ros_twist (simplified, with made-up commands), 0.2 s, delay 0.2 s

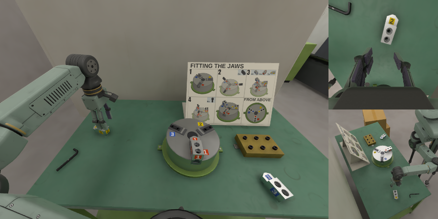R 569 367 98, -1 -1 -100, 99 13 -1, 56. Base. Camera 240 20 485, 76 18 -63, 23 -97 0

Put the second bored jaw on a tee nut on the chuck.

twist: {linear: {x: 0.011, y: 0.061, z: -0.028}, angular: {x: 0.00, y: 0.03, z: -0.24}}
gripper: {position: 0.056}
cmd_vel: {linear: {x: 0.000, y: 0.000}, angular: {z: 0.00}}
